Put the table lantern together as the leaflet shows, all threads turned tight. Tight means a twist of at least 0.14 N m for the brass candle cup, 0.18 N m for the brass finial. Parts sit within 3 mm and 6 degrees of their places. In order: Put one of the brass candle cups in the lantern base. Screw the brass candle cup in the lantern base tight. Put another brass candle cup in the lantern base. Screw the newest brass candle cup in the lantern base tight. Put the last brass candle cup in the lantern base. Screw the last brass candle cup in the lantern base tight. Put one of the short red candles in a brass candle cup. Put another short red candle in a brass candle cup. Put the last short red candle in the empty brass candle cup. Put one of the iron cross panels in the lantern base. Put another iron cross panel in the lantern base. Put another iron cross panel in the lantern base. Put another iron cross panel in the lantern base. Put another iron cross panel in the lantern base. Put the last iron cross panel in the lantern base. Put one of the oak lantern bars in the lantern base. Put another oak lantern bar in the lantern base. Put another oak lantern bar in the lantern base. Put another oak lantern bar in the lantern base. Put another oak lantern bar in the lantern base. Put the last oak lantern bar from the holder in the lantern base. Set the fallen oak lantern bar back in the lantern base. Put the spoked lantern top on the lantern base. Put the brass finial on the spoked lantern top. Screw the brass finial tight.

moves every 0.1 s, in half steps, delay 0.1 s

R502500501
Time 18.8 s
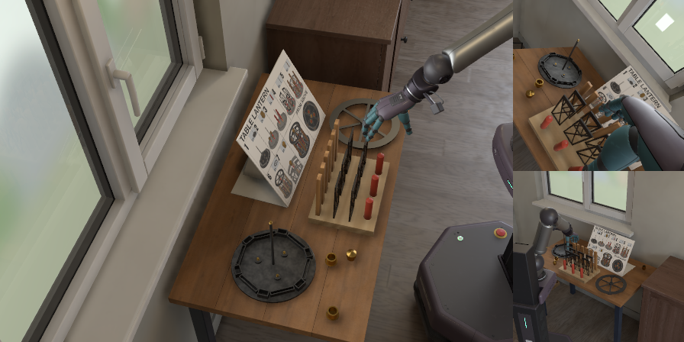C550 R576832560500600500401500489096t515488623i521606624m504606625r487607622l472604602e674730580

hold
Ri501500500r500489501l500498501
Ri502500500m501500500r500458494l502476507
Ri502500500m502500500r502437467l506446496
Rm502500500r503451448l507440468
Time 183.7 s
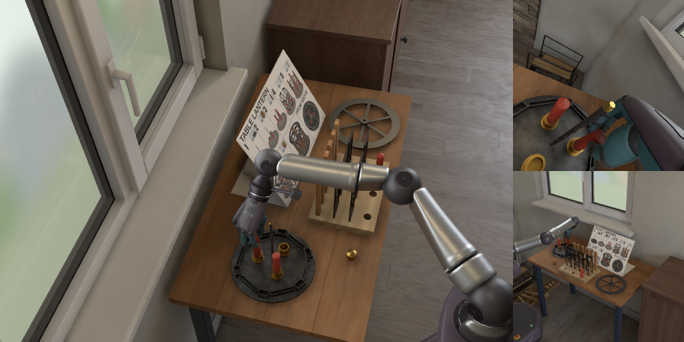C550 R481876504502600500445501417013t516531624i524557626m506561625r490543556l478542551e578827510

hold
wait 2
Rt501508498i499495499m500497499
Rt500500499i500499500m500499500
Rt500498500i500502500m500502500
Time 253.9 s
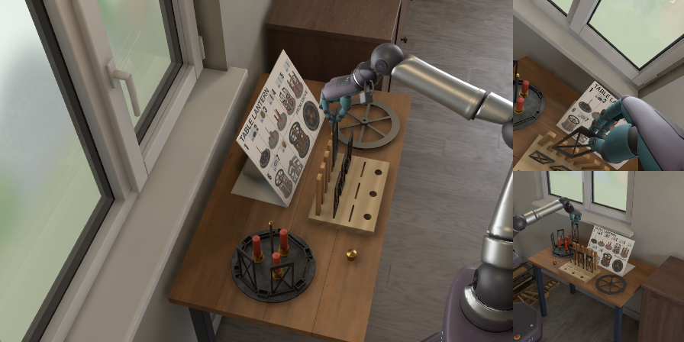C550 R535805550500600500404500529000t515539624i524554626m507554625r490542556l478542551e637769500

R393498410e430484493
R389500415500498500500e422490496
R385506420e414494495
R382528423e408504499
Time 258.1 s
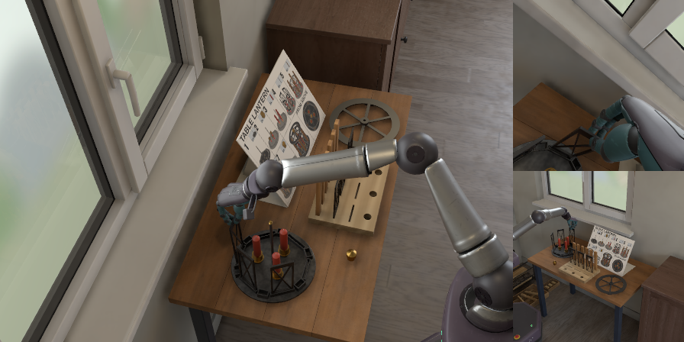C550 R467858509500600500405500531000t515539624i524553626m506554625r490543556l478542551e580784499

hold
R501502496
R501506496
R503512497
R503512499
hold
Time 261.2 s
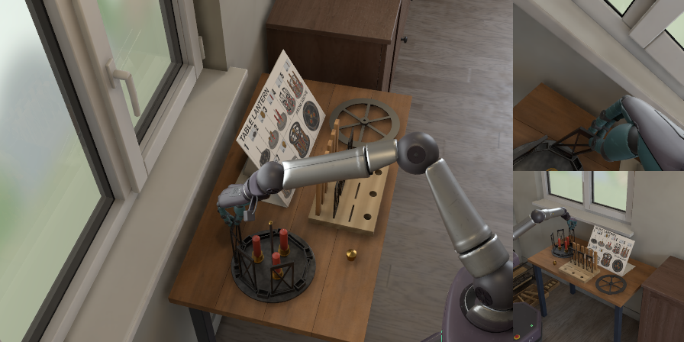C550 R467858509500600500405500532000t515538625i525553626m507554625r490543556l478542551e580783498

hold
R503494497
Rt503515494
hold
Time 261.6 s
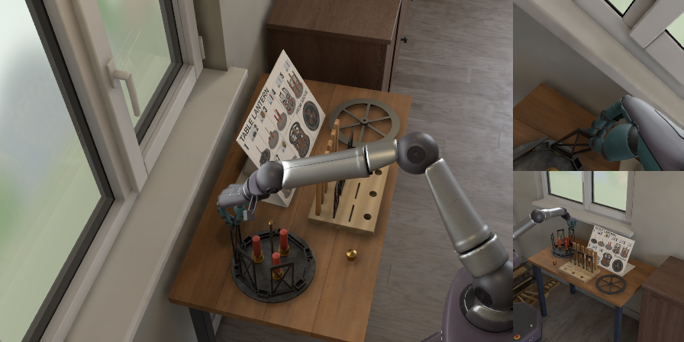C550 R467858508500600500405500532000t515538625i525553626m507554625r490543556l478542551e580783498

hold
R504498501500502500500
hold
R506498502502504501500
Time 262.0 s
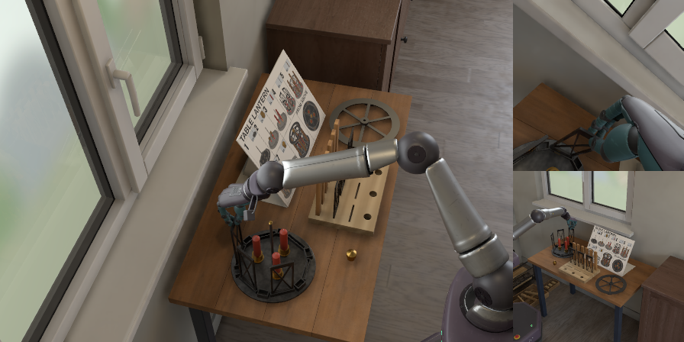C550 R467858509500600500405500532000t515538624i525553626m507554625r490543556l478542551e580782498

R504498500502504501500
R504498500502504501500
R504498500
R504498501500502500500
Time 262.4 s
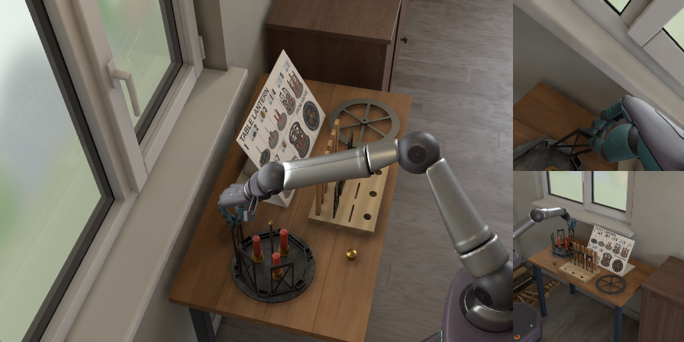C550 R468858509500600501406500534000t515538624i525553626m507554625r490543556l478542551e580781497

hold
hold
hold
hold
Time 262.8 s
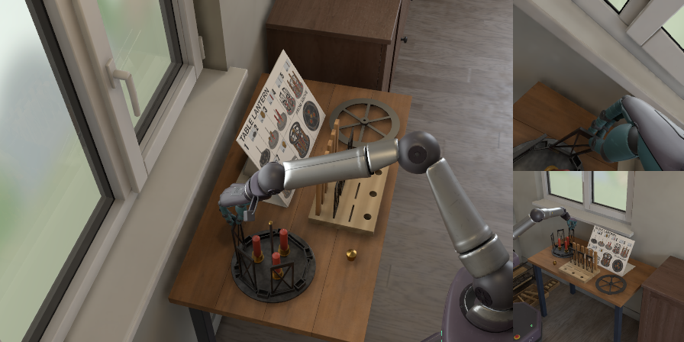C550 R468858509500600501406500535000t515538624i525553626m507554625r490543556l478542551e580781497

R500498500
hold
R498498499
R498498499
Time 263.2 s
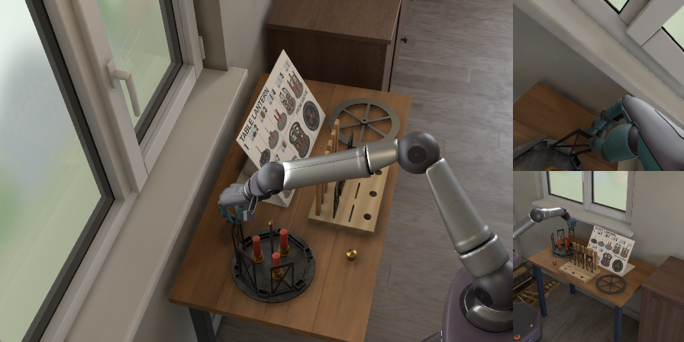C550 R468858509500600501406500535000t515538624i525553626m507554625r490543556l478542551e580781497

R497500501
R499506502
R502510501
hold
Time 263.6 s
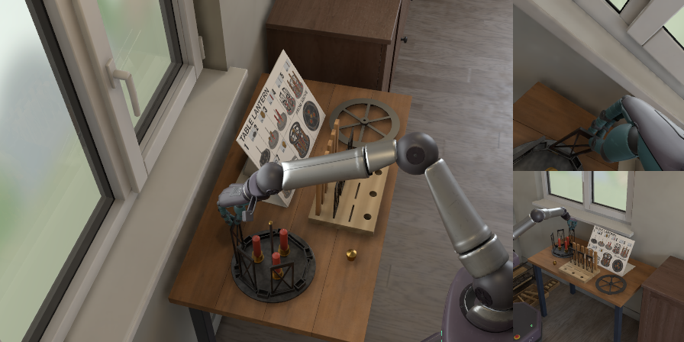C550 R467859509500600501406500535000t515538624i525553626m507554625r490543556l478542551e579782497

hold
hold
hold
R505504498
R508510497
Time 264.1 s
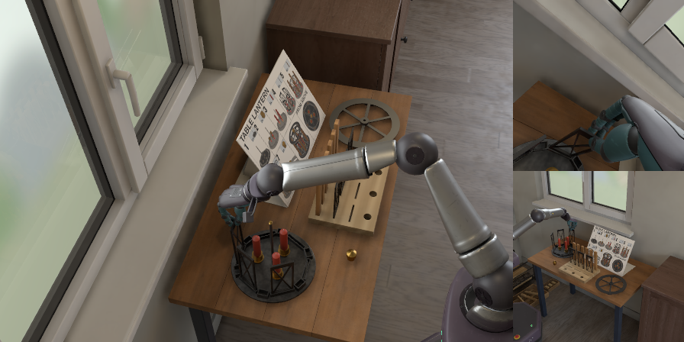C550 R467860509500600501406500535000t515538624i525553626m507554625r490543556l478542551e579782497

R510512495
R508510497
hold
hold
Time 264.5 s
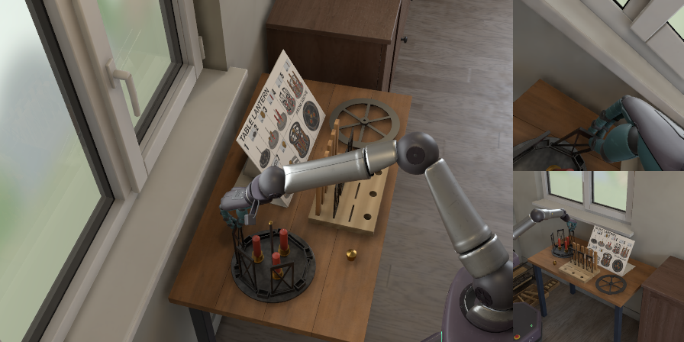C550 R468862509500600501406499535000t515538624i525553626m507554625r490543556l478542551e580782497

hold
R503500499
R503498499
R503496499
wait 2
R503498499t501508498i498496499m499497499
Rt500501500i500499500m500499500
Rt500498500i500502500m500502500
Rt500496500i501505500m500504500
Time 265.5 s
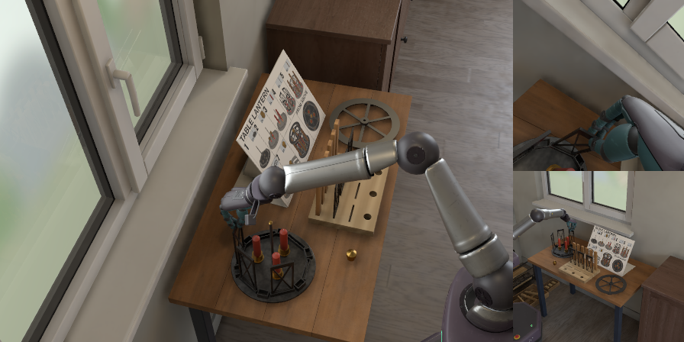C550 R469861509500600501406500535002t515537625i524553626m506554625r490543556l478542551e580781497

Rt500491499i500512499m500511499r500499502l500499501
Rt500480499i500525500m500520500r500498504l501497503
Rt500484499i500518499r500499503l500499504
Rt500490500i499510499r500499506l500500504
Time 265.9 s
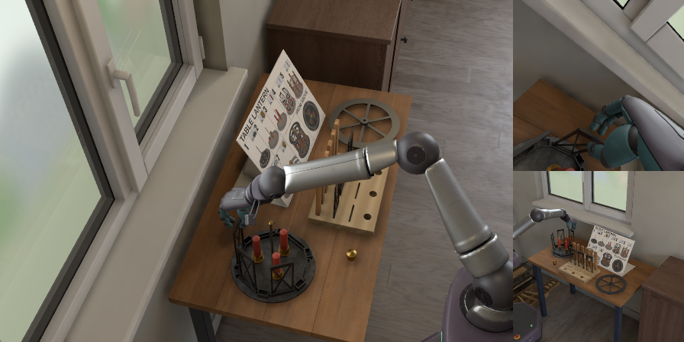C550 R469861509500600501406500535025t515527624i525566626m507566625r490542558l478541552e580781497

Rl501499504
Rr500499505l501499504
Rr500500502l501499503
Rr500500502l500500502
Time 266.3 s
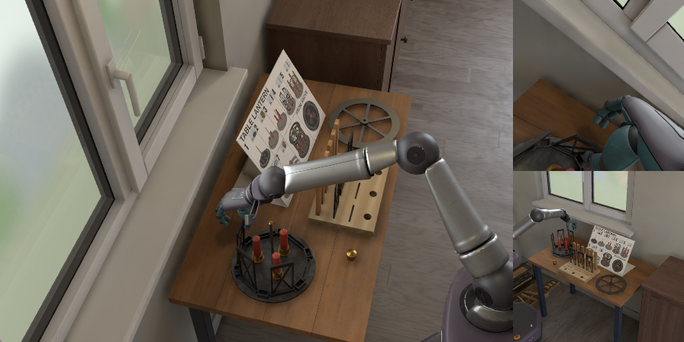C550 R469861509500600501406500535045t515517624i524576625m507576625r490540564l479539558e580781497

R503492499
R503482499
R503466497500502500500e507492498
R507448494500506500500e510480491
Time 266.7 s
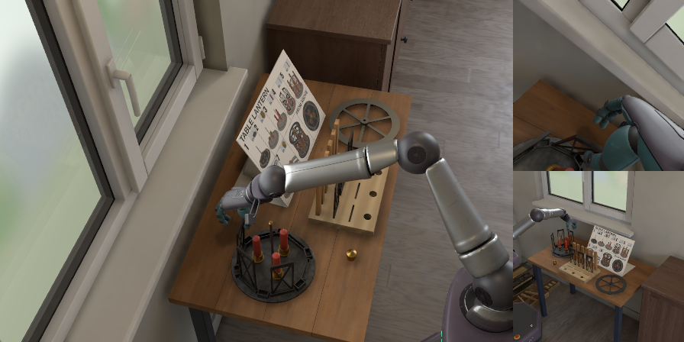C550 R469860509500600501406500535045t515517624i524576625m507576625r490540566l479539559e580781497

R524446475500522500500e513450466
R551460444500546500500e515416427
R579480415501572498500e512396389
R599492398500590500500e508402372
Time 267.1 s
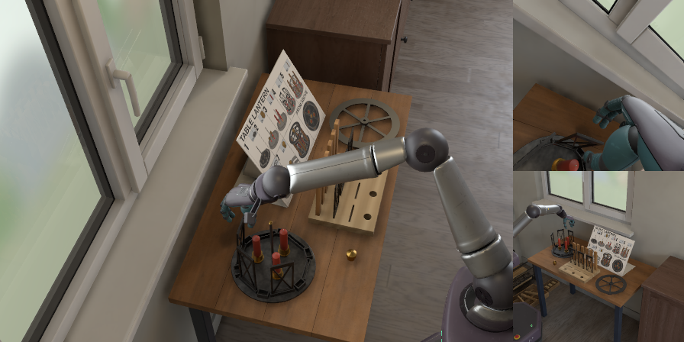C550 R474852503500600500414500551045t515517624i524576625m507576625r490540566l479539559e583773492

R606498395500598500500
R606502395499598502500
R592510411502584501500
R567522436502562501500
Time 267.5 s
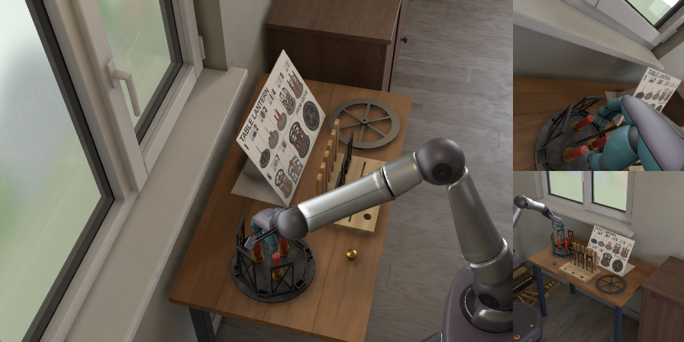C550 R492852484499600500455500589045t515517624i524576625m507576625r490540566l479539559e584758470

R539528464501536498500
R519520484499518497500
hold
hold
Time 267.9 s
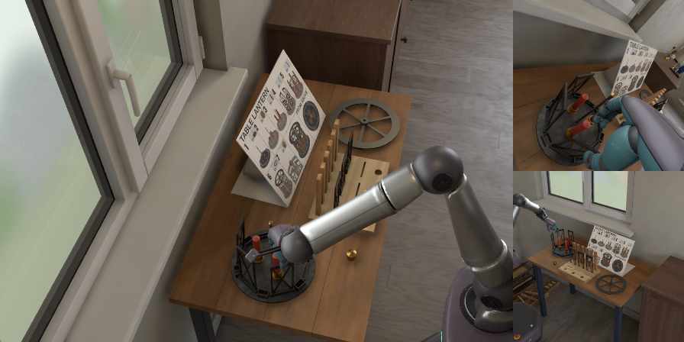C550 R498856478500600500476500597045t515517624i524576625m507576625r490540566l479539559e582756464

hold
hold
R503516503t500505500i500496500m500495500
R503530503500498500500
R503536503t500505500i500496500m500495500
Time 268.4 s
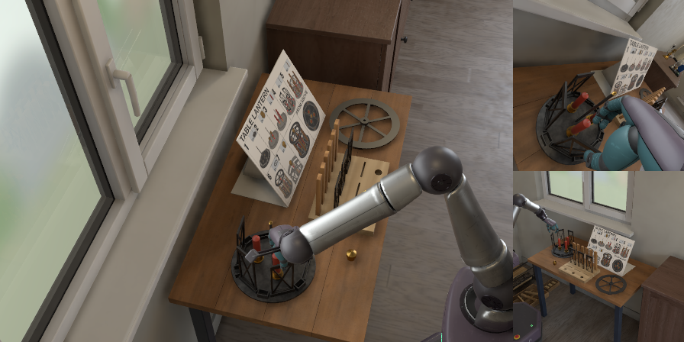C550 R498857478500600500476500597040t515519624i524574625m507574625r490540566l479539559e581757464

R502528501t500504500i500496500m500495500e487512512
R502516501t500504500m500495500
Rt500504500i500496500m500495500
Rt500504500i500496500m500495500
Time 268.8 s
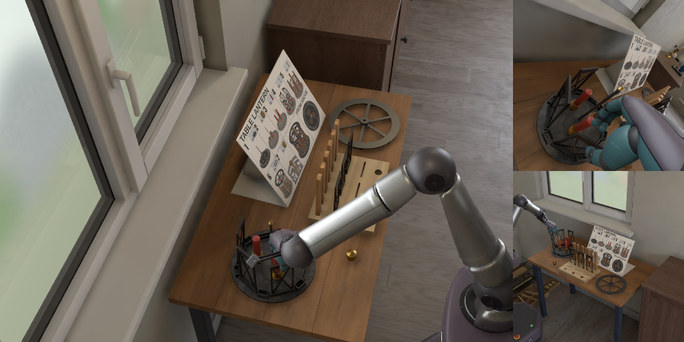C550 R498862478500600500475500597029t515524624i524570625m507567625r490540566l479539559e579759465

Rt500504500m500495500
Rt500505500i500496500m500495500
Rt500505500i500496500m500495500
Rt500505500m500495500
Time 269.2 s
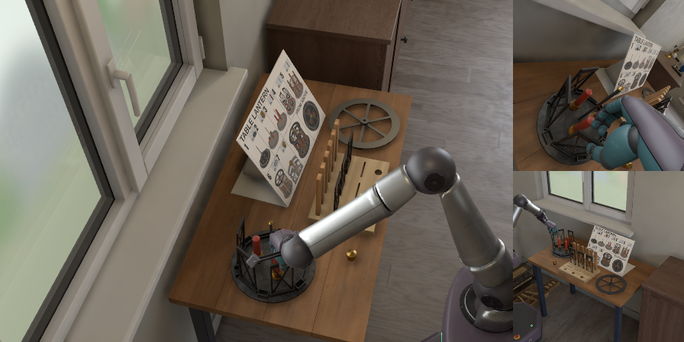C550 R499862478500600500475500597019t515529624i524565625m507561625r490540566l479539559e579759465

Rt500505500i500496500m500495500
Rt500505500i500496501m500495500
Rt500505500i500496500m500495500
Rt500505500i500495500m500495500
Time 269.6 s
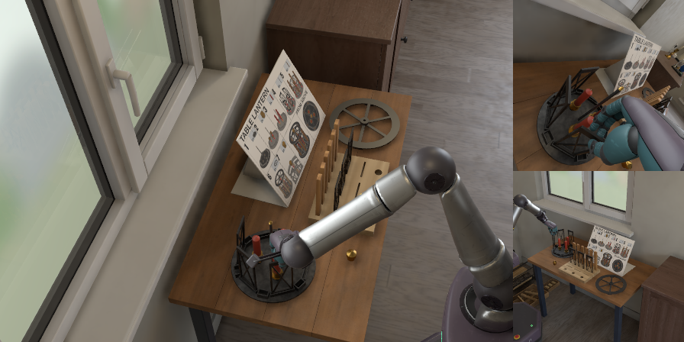C550 R499862478500600500475500597007t515535625i524560626m507555626r490540566l479539559e579759465

Rt499500500i500494500m500499500
Ri500495500
Rt500500499i500494500
Rt501507498i499499499m499496498r500500499
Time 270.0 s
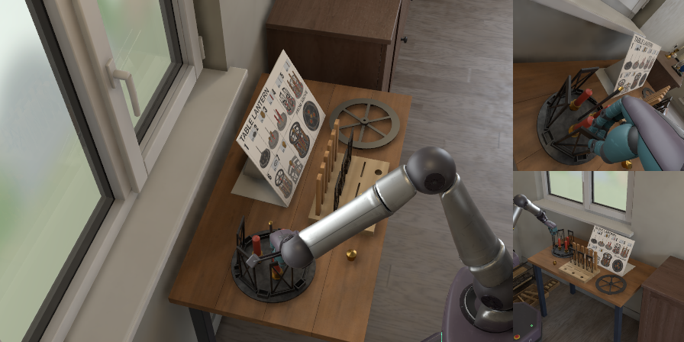C550 R498862478500600500475500597004t515535625i524554626m507554626r490540566l479539559e579759465

Rt501511497i499498498m499494498r500500497l500500497
Rl501500497
Rr500500497
Rt500508498i499497499r500500497l501501498
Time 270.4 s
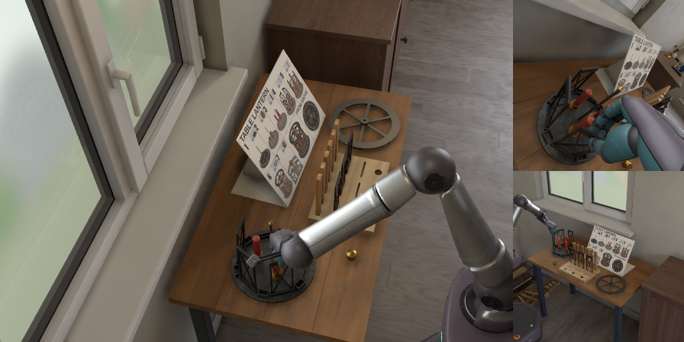C550 R498862478500600500475500597001t515537624i524554625m506553626r490540563l479539557e579759465

Rt500506498i499498499m500496498r500500498l500500498
Rt500502500i500499500m500499500r500500501l500499500
Rt500499500i500501500m500501500l500499501
Rt500497500i500504500m500503500
Rt500495500i500506500m500505500
Ri500504500
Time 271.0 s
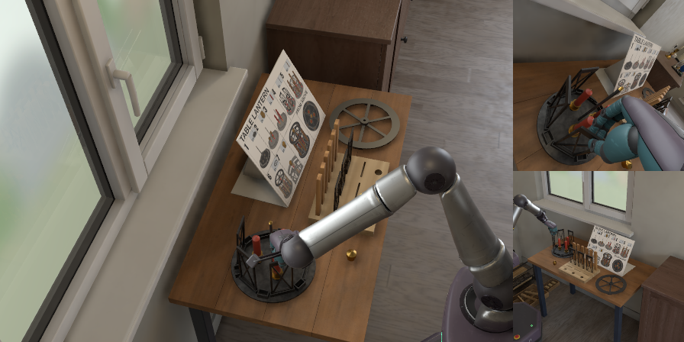C550 R498862478500600500475500597005t515535625i523555625m506555626r490540563l479539556e579759465

Rt500499499m500505499r500500501l500500501
Ri500501500r500500502l500500502
hold
Rr500500502l500500502
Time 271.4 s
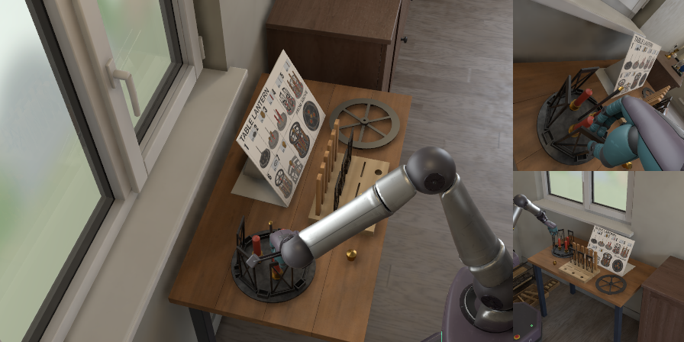C550 R499862478500600500475500597012t515533624i523559625m506560625r490540564l479539557e579759465

hold
R503496499
R503494499t500500501
R502492501
R502492501
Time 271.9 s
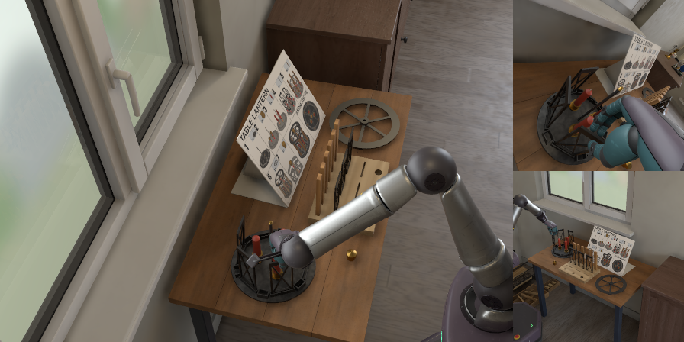C550 R499862478500600500475500597013t515533624i523560625m506561625r490540566l478539559e579759465

R502490501
R502488501
R502484501
R502480501
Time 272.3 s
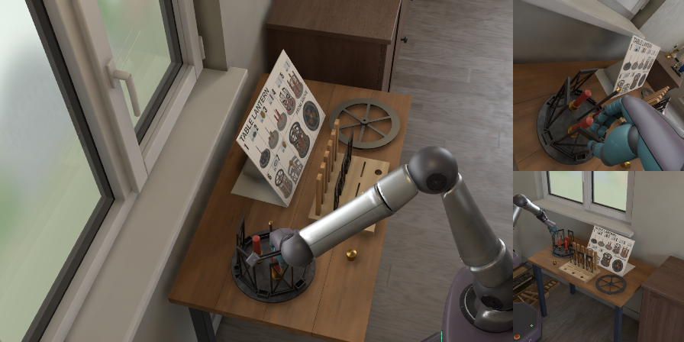C550 R499860478500600500475500597013t515533625i523560625m506561625r490540566l478539559e580758465

R502476501
R502474501
R502480501
hold
